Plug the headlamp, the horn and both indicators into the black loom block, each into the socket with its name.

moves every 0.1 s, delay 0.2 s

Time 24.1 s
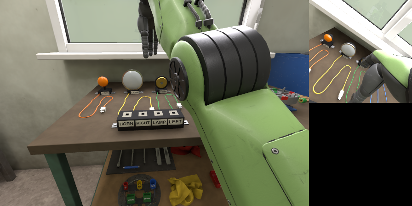C523 R493505362500600500499500600096t515488623i521606624m504606625r487607622e518507291 E500523

hold
R500499500
R500497500e500497500
R500493500e500493500
R500489500e500490500
R500486500e500487500
R500484500e500484500
R500481500e500481499
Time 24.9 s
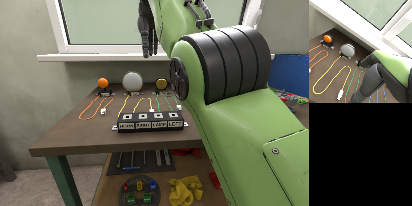C523 R494505362500600500499500600096t515488623i521606624m504606625r487607622e518507291 E500523

R499478500e500478498
R499475500e500475497
R499472500e500474496
R500474501e500475498
R500476501e500477499
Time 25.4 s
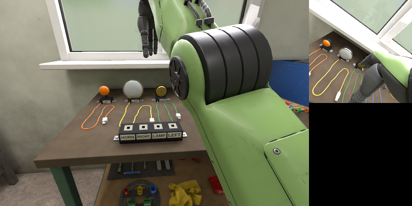C523 R494504362500600501499499600096t515488623i521606624m504606625r487607622e518505290 E500523

R500477502e500478500
R499476501e500477499
R499476501e500477499
R499476501e500478500
R500477501e500478500
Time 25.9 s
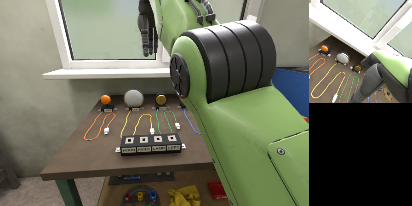C523 R494503362500600501499499600096t515488623i521606624m504606625r487607622e518505290 E500523

R500477501e500478500
R500477501e500478500
R499476501e500477499
R499475501e500477499
R499475500e500477499
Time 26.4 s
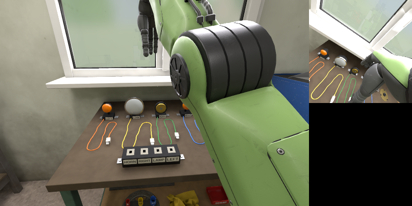C523 R494504362500600501499499600096t515488623i521606624m504606625r487607622e518505290 E500523

R500475501e500477499
R500477501e500478500
R500477501e500478500
R499476501e500478500
R499476501e500477499
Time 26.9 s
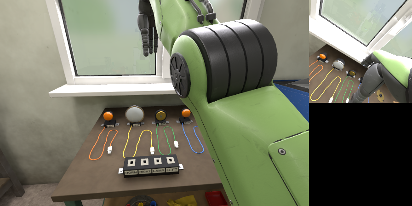C523 R494503362500600501499499600096t515488623i521606624m504606625r487607622e518505290 E500523

R499476501e500477499
R499476501e500477499
R500476501e500478500
R500477501e500478500
R500476501e500477499
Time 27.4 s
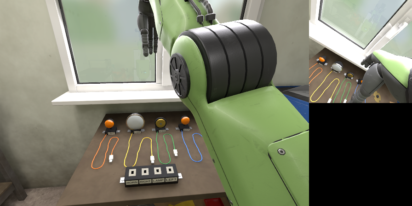C523 R494503362500600501499499600096t515488623i521606624m504606625r487607622e518505290 E500523

R499477501e500478500
R499476501e500478500
R499476501e500478500
R500475501e500477499
R500477500e500478500
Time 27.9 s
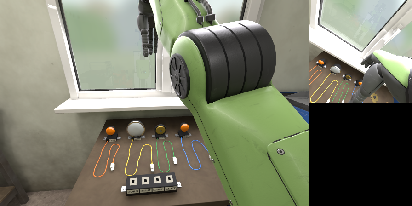C523 R494504362500600501499499600096t515488623i521606624m504606625r487607622e518505290 E500523

R500476500e500478499
R499476501e500477499
R499477501e500478499
R499479501e500479501
R500481501e500481503
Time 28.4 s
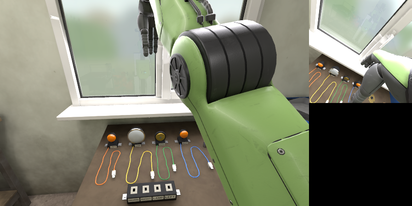C523 R494504362500600501499499600096t515488623i521606624m504606625r487607622e518505290 E500523

R500484501e500485503
R500488500e500489501
R500492499e500492500
R500495499e500495500
hold
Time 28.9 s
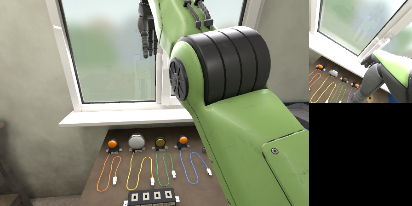C523 R493505362500600500499500600096t515488623i521606624m504606625r487607622e518507291 E500523

R500499500
hold
hold
E496502
E478511
E449526
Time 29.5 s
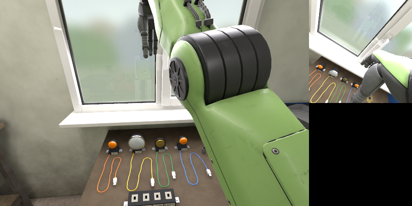C523 R493505362500600500499500600096t515488623i521606624m504606625r487607622e517507291 E499523

E414542
E386557
E369565
E367566
E379560
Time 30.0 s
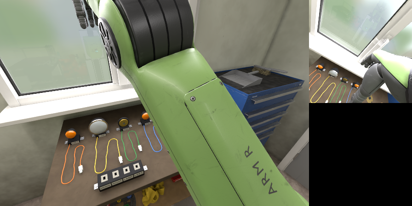C536 R434499347500600500456500590096t515488623i521606624m504606625r487607622e487502293 E474536

E405547
E440530
hold
hold
hold
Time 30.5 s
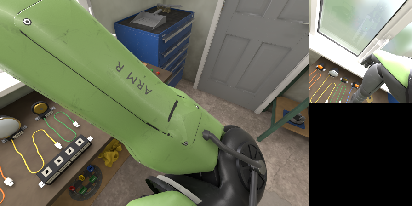C550 R386494306500600500419500559096t515488623i521606624m504606625r487607622e458497283 E446549

hold
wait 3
B500500503
B501500508
B502500515
B503500522
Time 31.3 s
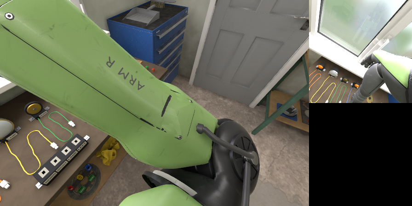C550 R385494304500600500418500558096t515488623i521606624m504606625r487607622e457496282 E446550

B503500529
R499500499 B504500535
B505500541
B505500546
R499500499 B506500552
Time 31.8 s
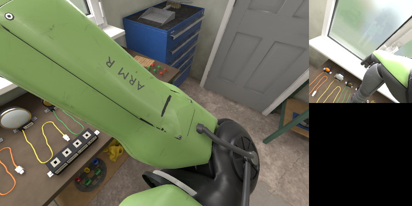C550 R385494304500600500418500558096t515488623i521606624m504606625r487607622e457496282 E446550

B507500556
B507500561
B507501566
B508501570
B509501573
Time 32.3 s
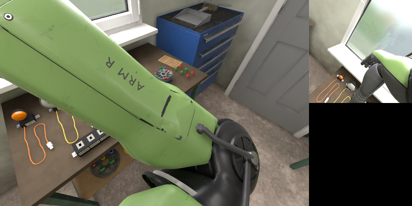C550 R385494304500600500418500558096t515488623i521606624m504606625r487607622e457496282 E446550

B509501576
B509501579
R500500499 B509501581
B510501583
B510501584
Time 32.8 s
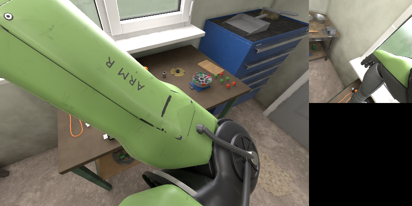C550 R385494304500600500418500558096t515488623i521606624m504606625r487607622e457496282 E446550

B510501585
B510501584
R500499499 B510501584
B510501584
B509501582
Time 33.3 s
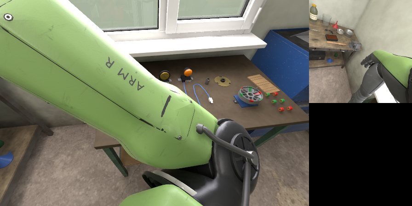C550 R385494304500600500418500558096t515488623i521606624m504606625r487607622e457496282 E446550

B509501579
B509501577
B509501575
B508501572
B507501568
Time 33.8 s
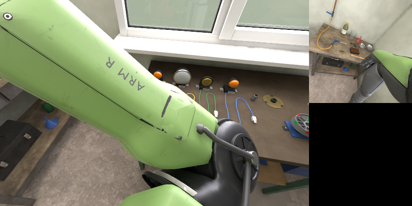C550 R385494304500600500418500558096t515488623i521606624m504606625r487607622e457496282 E446550

B507501563
R501499500 B507501559
B507501554
B506501549
B505501543
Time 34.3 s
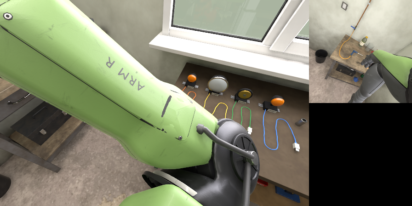C550 R385494304500600500418500558096t515488623i521606624m504606625r487607622e457496282 E446550

B504501538
R501499500 B503501532
B502501525
R501500501 B502501519
B502501513
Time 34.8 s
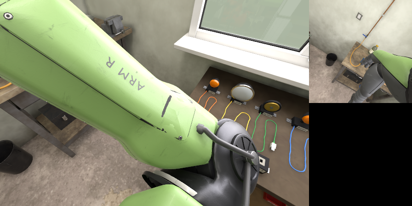C550 R385494304500600500418500558096t515488623i521606624m504606625r487607622e457496282 E446550

R500500501
R500500501 B496501501
B489501500
B479501502
B469500504
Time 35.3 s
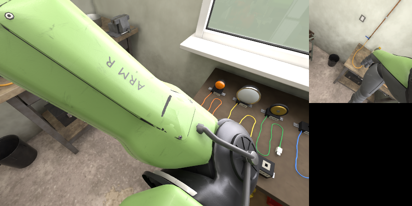C550 R385494305500600500418500558096t515488623i521606624m504606625r487607622e458496282 E446550

B460500507
B452500506
B445500505
B440499505
B436499505
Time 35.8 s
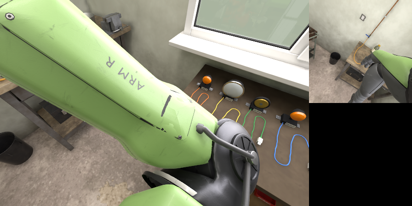C550 R385494304500600500418500558096t515488623i521606624m504606625r487607622e457496282 E446550

B433499503
B431499502
B431499502
B433499501
B437499500
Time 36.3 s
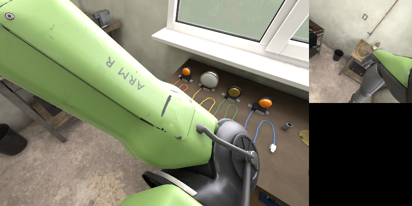C550 R385494304500600500418500558096t515488623i521606624m504606625r487607622e457496282 E446550

B441499499
B447499499
B455499498
B462499498
B471499498
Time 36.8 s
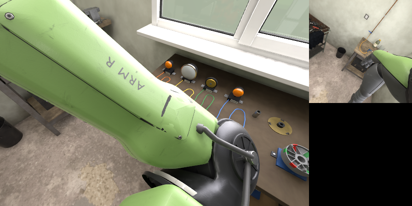C550 R385493304500600500418500558096t515488623i521606624m504606625r487607622e456496283 E445550

B481499498
B491499498
hold
hold
hold
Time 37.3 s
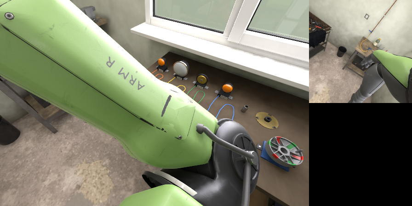C550 R385494304500600500418500558096t515488623i521606624m504606625r487607622e457496282 E445550

hold
B500500500
Rm500497500
Ri498500500m500480498r500487501
Ri496500500m501453483r500460494
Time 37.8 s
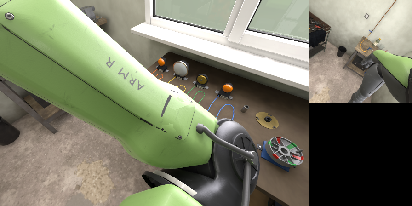C550 R385494304500600500418500558096t515488623i521606624m504606625r487607622e457496282 E446550

Ri495500500m502445459r502440468
Rm502463455r503451451
Ri498500500m501487469r503478455
Rr501496476
hold
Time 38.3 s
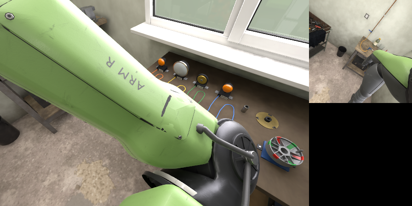C550 R385494304500600500418500558071t515488623i516604624m506544578r490540575e457496282 E446550

R500500500t500501500i500498500
R499500507500500502500t500510501i500490501r500500499
R498499518499500504500t500514501i500487501
R498501532499501508500t500515501i500485501
R500503543499501510500t500513500i500486500
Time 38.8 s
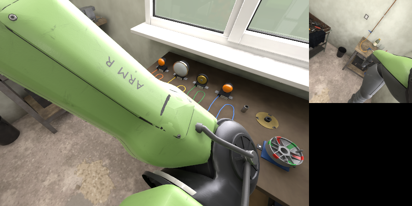C550 R385493308497600500418498558057t515497624i515595625m506544575r490540566e456498285 E446550

R504508552500503512500t500513500i500487500
R509513556501505513500t500513500i500488500
R514518556502506513500t500512500i500488500
R517521554503508512500t500509500i500495500
R520523552503510512500t500507500i500495500
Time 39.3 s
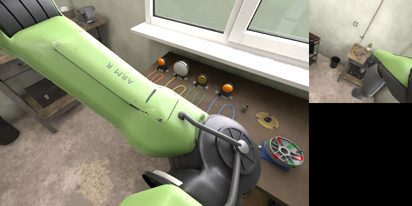C550 R387499335475597502425479563026t515518624i516574625m506544575r490540566e451521305 E446550

R523526550503511512500t500502500
R525529549504512511500t500499500i500499500
R526530547504513511500t500501500i500499500m500500499r500500499
R528531544504514512500t500501500m501500500r500501500
R531533542505515513500m500500499r500500499
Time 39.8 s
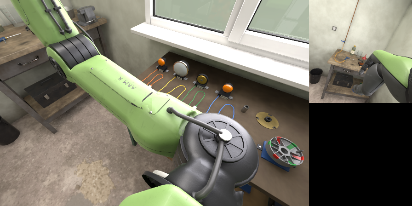C550 R398513362456588515447460575020t515522624i516571625m506544574r490540566e455548322 E446550

R533533540506515514500t500501500i499499500m500500501r500500501
R535533539507515515500t500502500m500500499r499500500
R536533538508514515500i500499500r500500499
R537534537510513515500t500501500i500499500m500500501r500501500
R538534536512510515500m500500501r500500501
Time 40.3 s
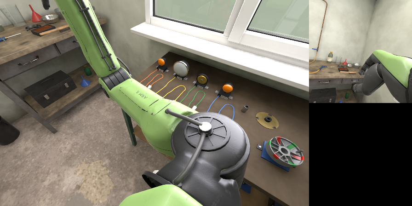C550 R415530385441571539482441579017t515525625i515569625m506544573r490540566e474579333 E446550

R539535535513507515500r500500501
R539538533514502513500
R539540530515495510500
R538542526513488506500
R538544523510483501500
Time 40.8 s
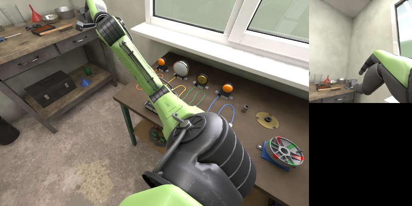C550 R436549404430542558505422563016t515525625i515569626m506544574r490540566e518599337 E446550

R538544517505479496500
R539543510500476492500
R540539504496475489500
R540534499492476487500
R540530495489478485500
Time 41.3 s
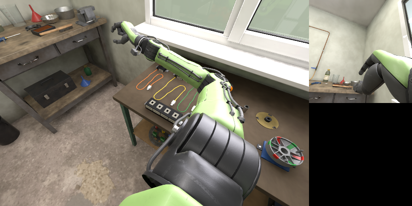C550 R456573411416546530475420554016t515525625i515569626m506544574r490540566e558578338 E446550

R539527491487479484500
R539525488486481484500
R539524487484483483500
R540526485483485483500
R541528482482487483500
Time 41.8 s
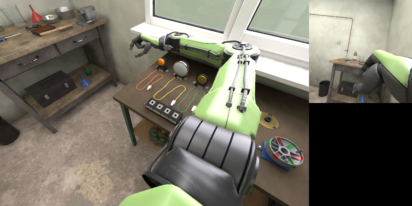C550 R479589405430570486435447554016t515525625i515569626m506544574r490540566e563554340 E446550

R541532481483490485500
R541536481485493487500
R540540481487496489500
R540543481489498492500
R539543481492500494500
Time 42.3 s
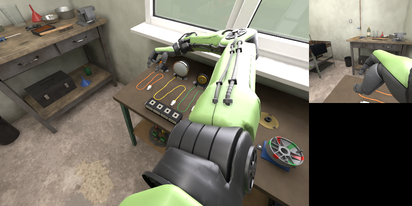C550 R502607395454576455417482553016t515525625i515569626m506544574r490540566e561550342 E446550

R539542480493501495500
R536539480495501496500
R532534481496502496500
R526527484497502497500
R522522486498501498500
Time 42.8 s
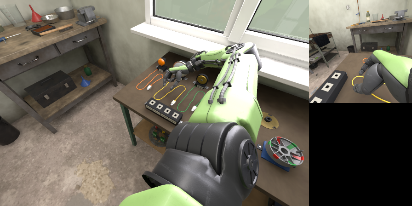C550 R522629384460574446417496556016t515525625i515569626m506544574r490540566e567559338 E446550

R517516489498501498500
R512512492
R507507495
R502502498500500499500
R500500500
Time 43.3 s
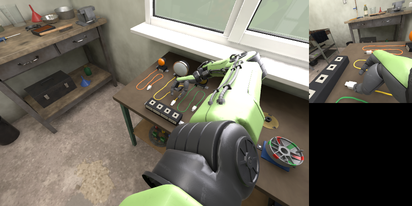C550 R530637379460573445418500558016t515525625i515569626m506544574r490540566e570563335 E446550

hold
Rt500499500i500501500
R498501498
R496503495499499501500
R495506492
R494508492
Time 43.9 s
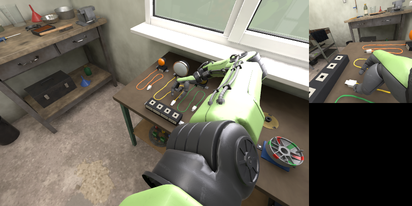C550 R530638378461573444418500558017t515524625i515570626m506544574r490540566e570562335 E446550

R494509493501500499500
R496510495
R497509496502500499500
R498507498
R499504499501501500500
